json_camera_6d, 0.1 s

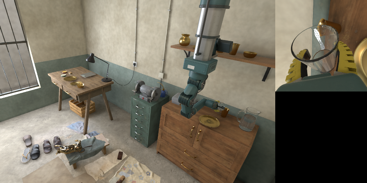R 826 155 1603, 67 17 72, -10 98 -14, 70. Base. Camera 1781, 4 -89 -46
{"arm": {"position": [0.826, 0.155, 1.603], "rotation": [0.732, -0.026, -0.681, -0.098, 0.985, -0.143], "gripper": 0.070}, "base": [0.000, 0.000, 0.000]}

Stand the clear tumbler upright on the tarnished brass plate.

{"arm": {"position": [0.803, 0.180, 1.592], "rotation": [0.674, -0.304, -0.674, 0.009, 0.915, -0.403], "gripper": 0.060}, "base": [0.000, 0.000, 0.000]}
